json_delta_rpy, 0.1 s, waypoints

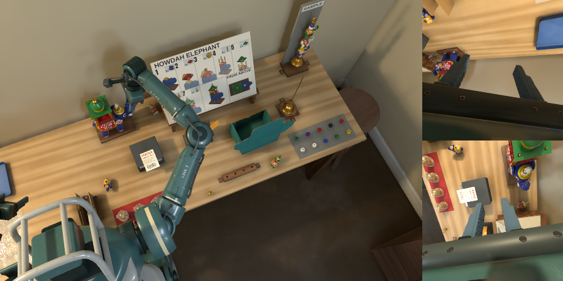R 520 -306 1103, -1 27 -96, 100 -2 -1, 30. L 401 210 1005, 48 -32 -82, 56 83 0, 76. Base. Camera -172 -271 2325, 32 -18 -93, -45 -89 2

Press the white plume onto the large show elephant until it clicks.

{"done": true}
